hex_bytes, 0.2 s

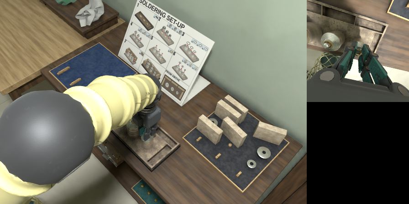R -19 860 529, 0 100 0, 67 0 -74, 15. Camera 977, 0 79 61, 100 0 0

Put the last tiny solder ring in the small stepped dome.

7FA7FA828800800800E2E
